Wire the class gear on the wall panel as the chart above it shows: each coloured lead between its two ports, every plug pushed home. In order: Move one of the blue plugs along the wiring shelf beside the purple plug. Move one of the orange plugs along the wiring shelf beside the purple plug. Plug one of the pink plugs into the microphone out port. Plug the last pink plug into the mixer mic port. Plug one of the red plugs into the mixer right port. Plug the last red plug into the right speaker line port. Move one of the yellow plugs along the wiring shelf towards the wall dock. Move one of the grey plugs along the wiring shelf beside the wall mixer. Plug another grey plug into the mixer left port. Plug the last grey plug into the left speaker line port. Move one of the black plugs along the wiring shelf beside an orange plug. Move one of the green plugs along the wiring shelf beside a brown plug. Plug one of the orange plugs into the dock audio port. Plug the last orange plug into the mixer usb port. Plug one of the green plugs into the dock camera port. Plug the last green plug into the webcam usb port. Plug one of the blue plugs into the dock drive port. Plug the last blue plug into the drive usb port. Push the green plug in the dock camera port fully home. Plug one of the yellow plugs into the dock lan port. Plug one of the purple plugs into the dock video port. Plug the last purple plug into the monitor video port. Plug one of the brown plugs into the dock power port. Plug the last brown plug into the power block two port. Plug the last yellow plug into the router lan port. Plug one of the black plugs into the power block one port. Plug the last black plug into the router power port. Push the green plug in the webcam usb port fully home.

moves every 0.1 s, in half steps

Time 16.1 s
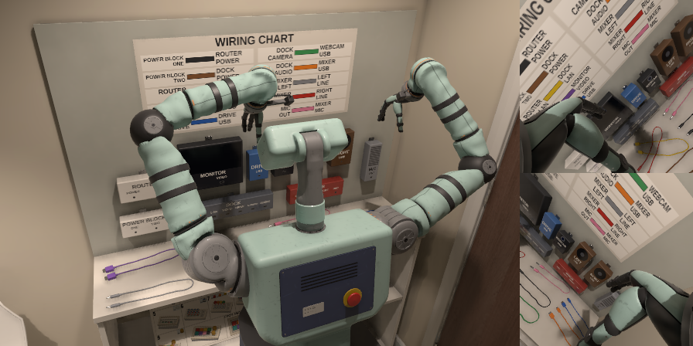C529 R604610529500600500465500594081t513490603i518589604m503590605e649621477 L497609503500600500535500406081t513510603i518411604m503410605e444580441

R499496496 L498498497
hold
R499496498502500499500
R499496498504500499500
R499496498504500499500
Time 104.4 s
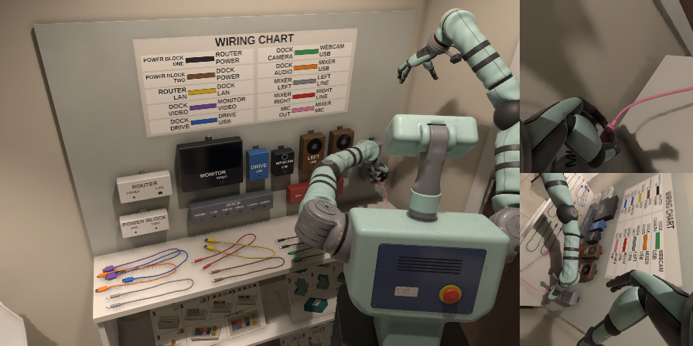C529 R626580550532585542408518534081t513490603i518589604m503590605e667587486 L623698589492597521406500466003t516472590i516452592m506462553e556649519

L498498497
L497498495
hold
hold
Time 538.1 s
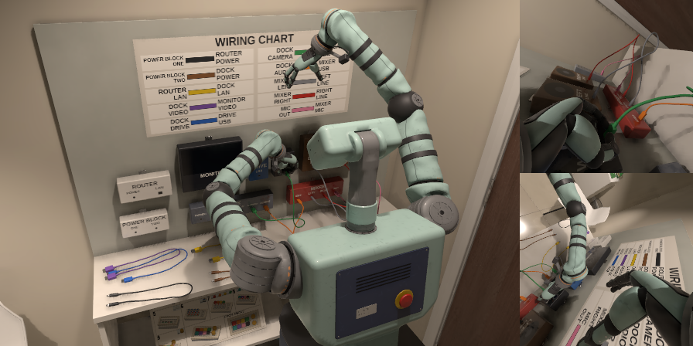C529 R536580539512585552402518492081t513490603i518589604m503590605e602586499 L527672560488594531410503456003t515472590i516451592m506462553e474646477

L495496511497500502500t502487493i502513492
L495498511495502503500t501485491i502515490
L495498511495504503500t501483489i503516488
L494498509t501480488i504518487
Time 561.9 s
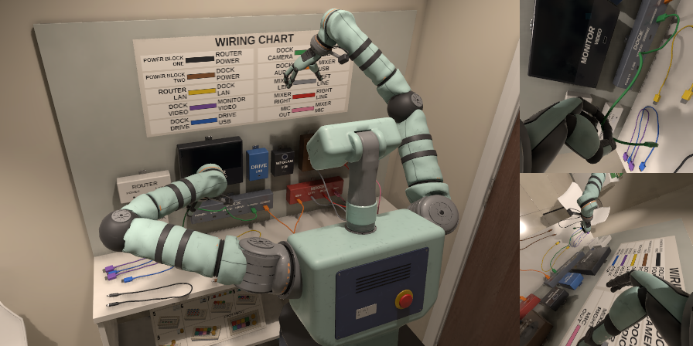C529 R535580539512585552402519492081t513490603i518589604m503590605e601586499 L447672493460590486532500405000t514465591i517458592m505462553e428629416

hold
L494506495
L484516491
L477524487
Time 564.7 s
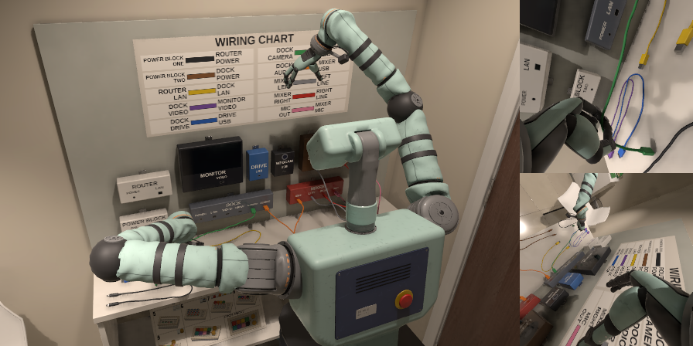C529 R535580539512585552402519492081t513490603i518589604m503590605e601586499 L424706484461591485535500406000t513465591i517458592m505462553e426637403

hold
hold
hold
hold
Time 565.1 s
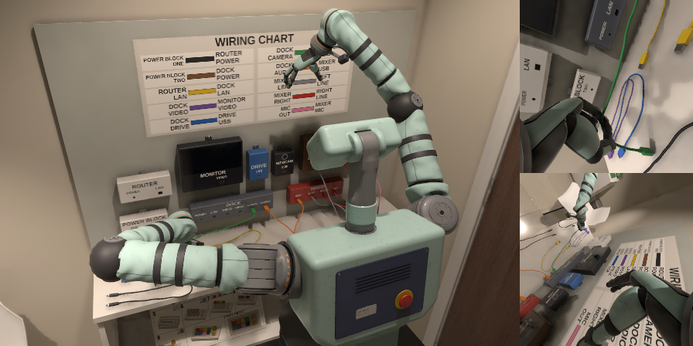C529 R535580539512585552402519492081t513490603i518589604m503590605e601586499 L424706484461591485535500406000t513465591i517458592m505462553e426637403

hold
hold
hold
hold
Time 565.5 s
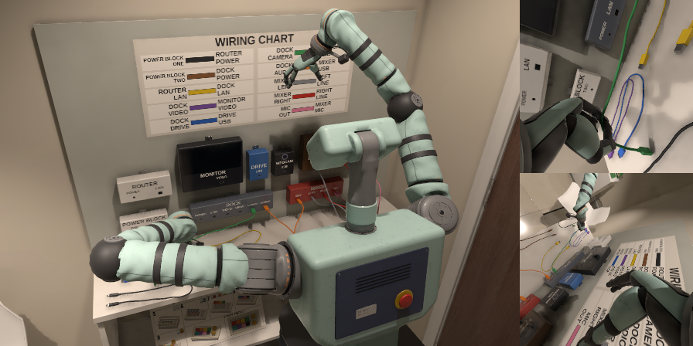C529 R535580539512585552402519492081t513490603i518589604m503590605e601586499 L424706484461591485535500406000t513465591i517458592m505462553e426637403

L498494501
L492492503
L488490504
L485490503
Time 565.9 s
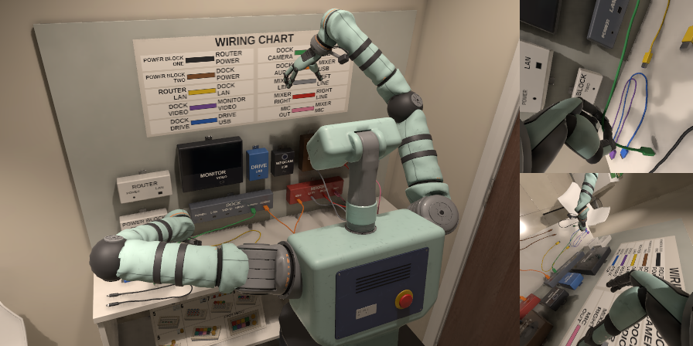C529 R536580539512585552402519492081t513490603i518589604m503590605e601586499 L422705485461591485535500406000t513465591i517458592m505462553e426637403

L486492505
L487494506
L486498507
L487500509
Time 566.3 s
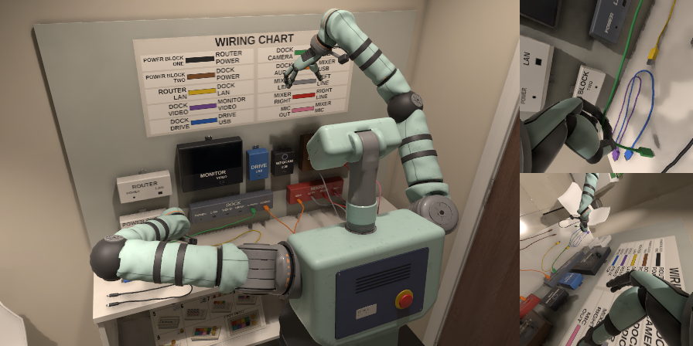C529 R536580539512585552402519492081t513490603i518589604m503590605e601586499 L418705487461591485535500406000t513465591i517458592m505462553e426637404

L488500508
L492500506
L497504502
L502510499
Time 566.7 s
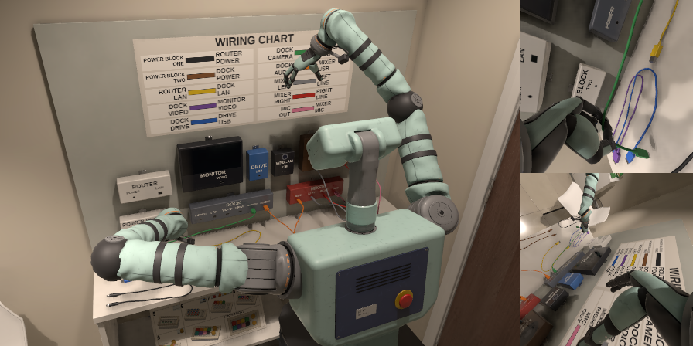C529 R535580539512585552402519492081t513490603i518589604m503590605e601586499 L417706488461591485535500406000t513465591i517458592m505462553e426638405

L502510499
L502510499e500502510
L502508499
L503506498
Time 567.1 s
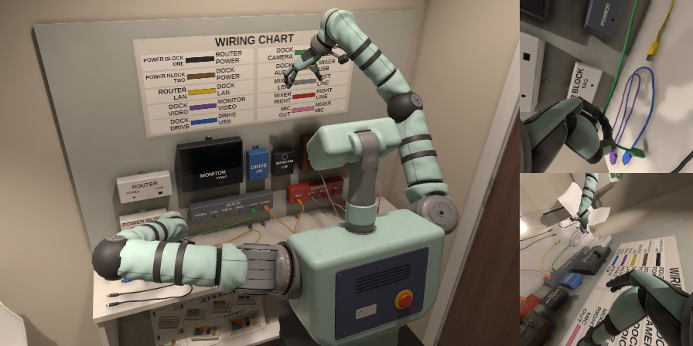C529 R535580540512585552402519492081t513490603i518589604m503590605e601586499 L417709489461591485535500406000t513465591i517458592m505462553e426639406

L509508499
L517510500
L524514503
L529518504
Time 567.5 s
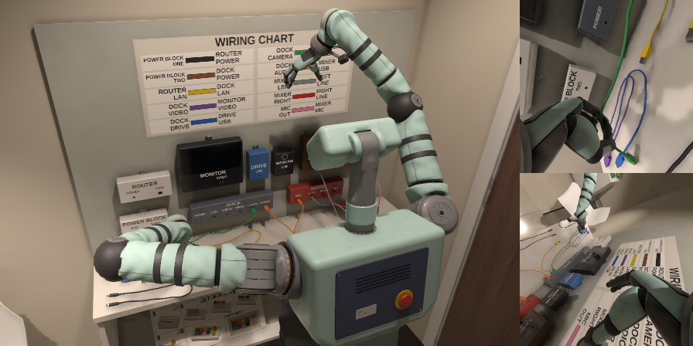C529 R535580539512585552402519492081t513490603i518589604m503590605e601586499 L420712489461591485535500406000t513465591i517458592m505462553e426641408

L531520503
L531522503
L531522503
L530522501
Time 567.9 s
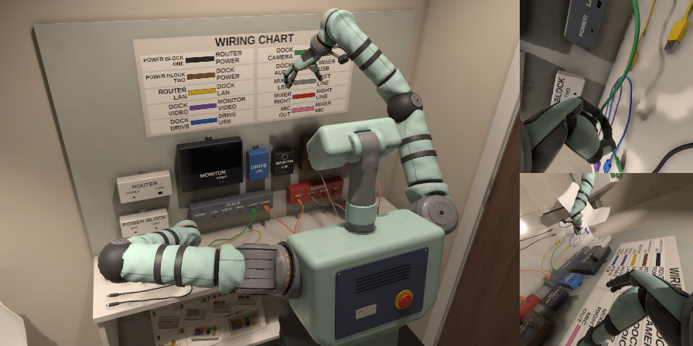C529 R535580539512585552402519492081t513490603i518589604m503590605e601586499 L427718490461591485535500406000t513465591i517458592m505462553e426646411

L530522501
L530522501
L527522501
L524524500
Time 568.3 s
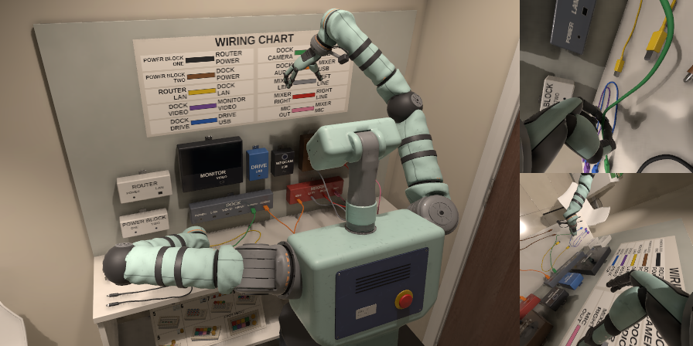C529 R535580539512585552402519492081t513490603i518589604m503590605e601586499 L432724490461591485535500406000t513465591i517458592m505462553e426651414

L519522499
L511516498
L508508497
hold
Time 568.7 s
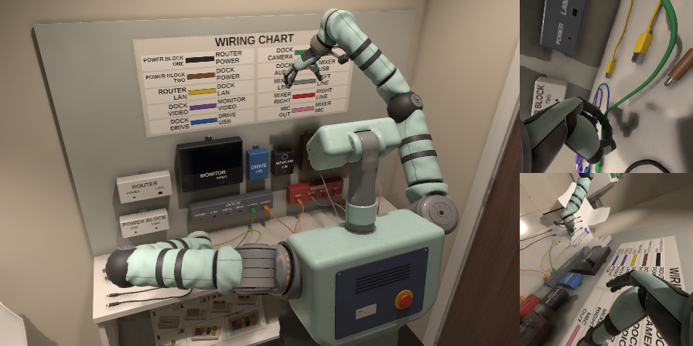C529 R535580539512585552402519492081t513490603i518589604m503590605e601586499 L434728490461591485535500406000t513465591i517458592m505462553e427654416

L502496499
hold
hold
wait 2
L500496500
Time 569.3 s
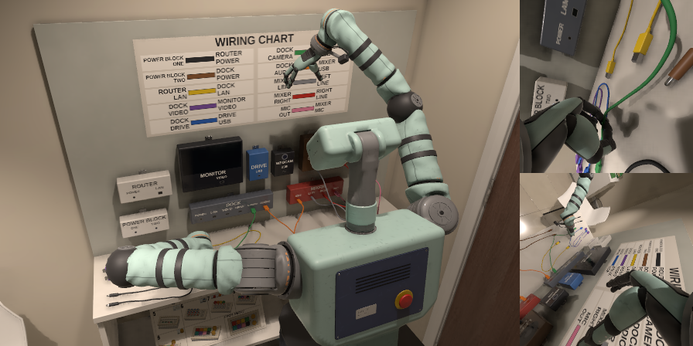C529 R535580539512585552402519492081t513490603i518589604m503590605e601586499 L434728490461591485535500406000t513465591i517458592m505462553e427654416

hold
L502496499
hold
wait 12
Lt502493496i500507495
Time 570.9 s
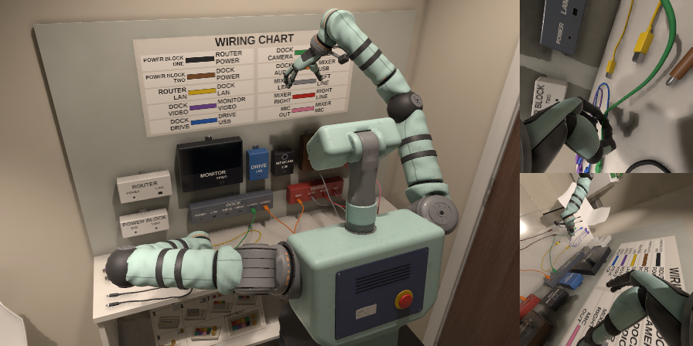C529 R535580539512585552402519492081t513490603i518589604m503590605e601586499 L434728490461591485535500406000t513465591i517458592m505462553e427654416

Lt502498498i500502497m500500502
Lt501507500i498493499m500501506
Lt501512500i497487500m500500507
Li498488501m500500505
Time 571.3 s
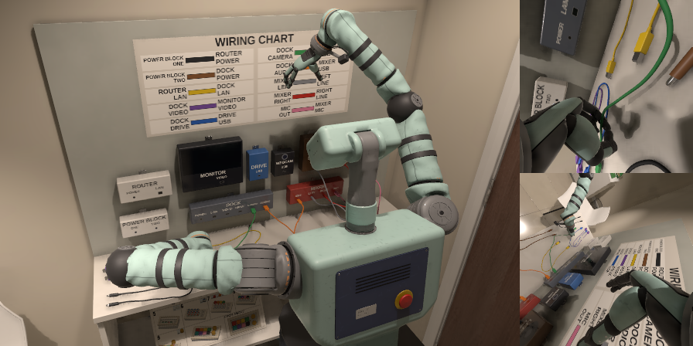C529 R535580539512585552402519492081t513490603i518589604m503590605e601586499 L434728490461591485535500406000t514467590i517455591m505463557e427654416

Lm500500504
Li499497500
hold
Lm500500501
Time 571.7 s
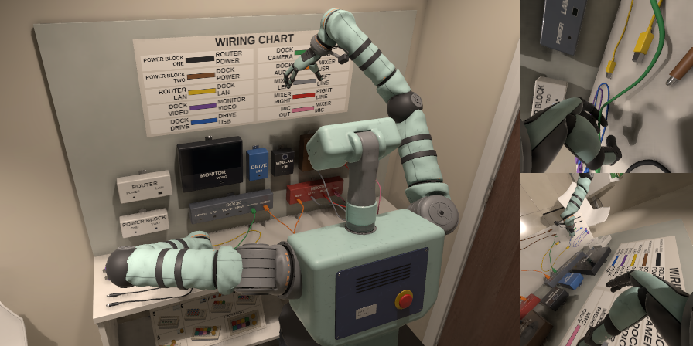C529 R535580539512585552402519492081t513490603i518589604m503590605e601586499 L434728490461591485535500406010t514476591i514445592m505463562e427654416

hold
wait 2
L502492499
L501482497
L497474495
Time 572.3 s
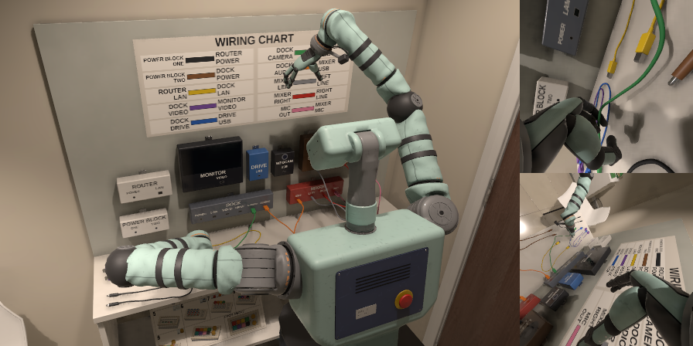C529 R535580539512585552402519492081t513490603i518589604m503590605e601586499 L434726490461591485535500406010t514477591i514445592m505463562e426653415

L487470492499498503500
L475472488498498508500
L460484484498496511500
L452494480498496511500
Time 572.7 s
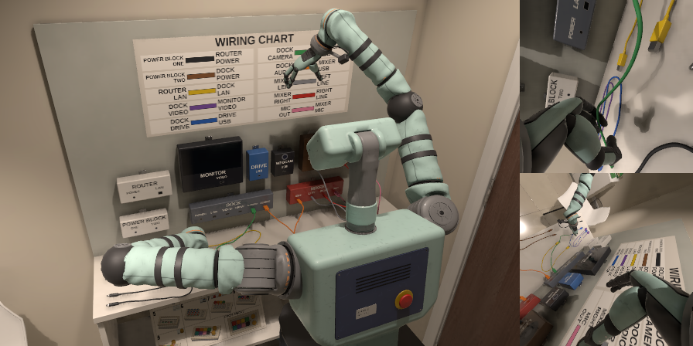C529 R536580539512585552402519492081t513490603i518589604m503590605e601586499 L428722488457589484537501407010t514477591i514445592m505463562e426650412

L452496480499496513500
L455496480499496513500
L460496484500496510500e499490496
L469500487498496508500
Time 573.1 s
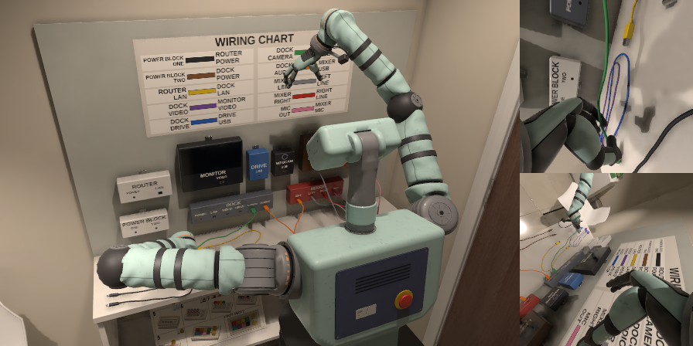C529 R535580539512585552402519492081t513490603i518589604m503590605e601586499 L417722484450585482539503408010t514477591i514445592m505463562e426647409

L479502490
L487504492
L495502496
hold
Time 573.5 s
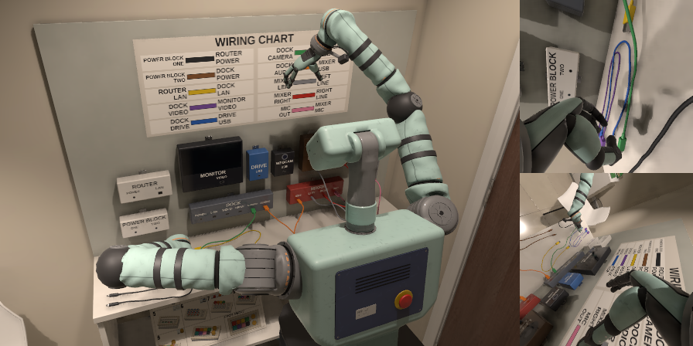C529 R535580539512585552402519492081t513490603i518589604m503590605e601586499 L413723482448583481540504408010t514477591i514445592m505463562e425647408

hold
hold
hold
L501496497499498498500
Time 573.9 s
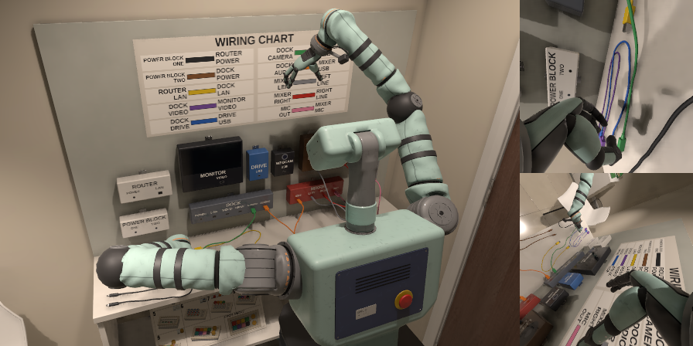C529 R535580539512585552402519492081t513490603i518589604m503590605e601586499 L413723482448583481540504408010t514477591i514445592m505463562e425647408

L488502489494490495500
L474510484488482494500
L471512483485482493500
L475512485488484494500
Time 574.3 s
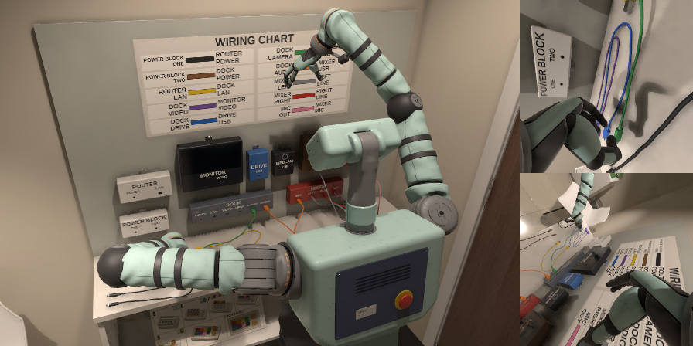C529 R535580539512585552402519492081t513490603i518589604m503590605e601586499 L409725479455584469549495413010t514477591i514445592m505463562e426648410

L487514492493490497500
L498514497
L501512497
L502508499
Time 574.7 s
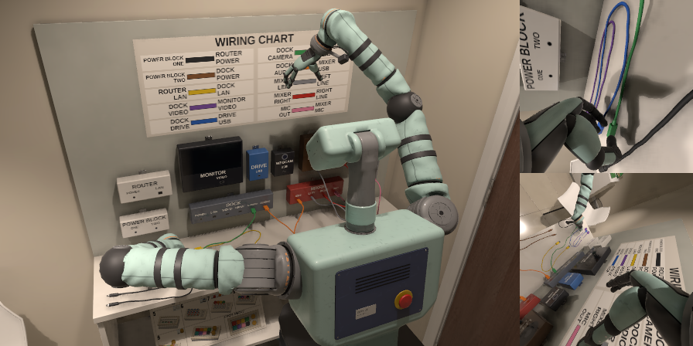C529 R535580539512585552402519492081t513490603i518589604m503590605e601586498 L407729478458584465553491416010t514477591i514445592m505463562e426650411

L499502503
L497498507
L498496508
L497496507
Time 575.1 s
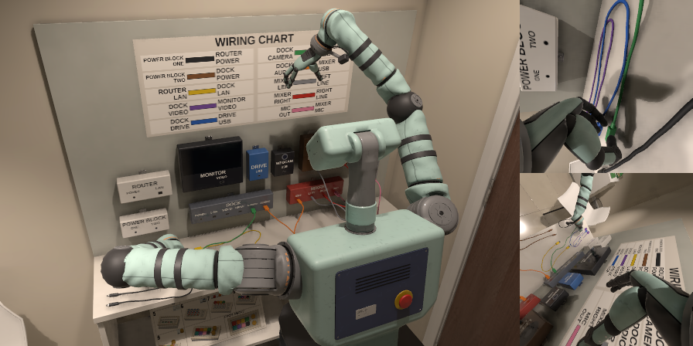C529 R535580539512585552402519492081t513490603i518589604m503590605e601586498 L406730480458584465553491416010t514477591i514445592m505463562e426651412

L496496505
L498496504
L501496504
hold
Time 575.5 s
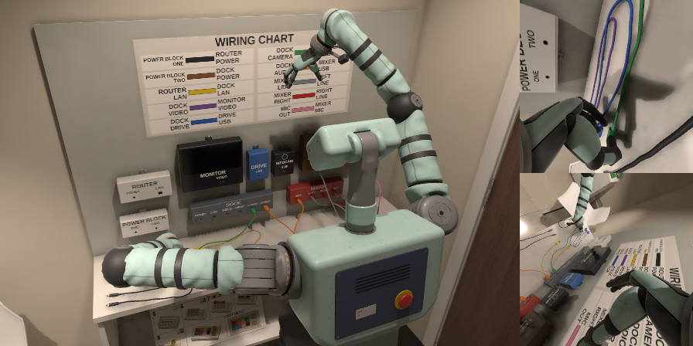C529 R535580539512585552402519492081t513490603i518589604m503590605e601586498 L405730481458584465553491416010t514477591i514445592m505463562e426651413

hold
L502496499
hold
hold
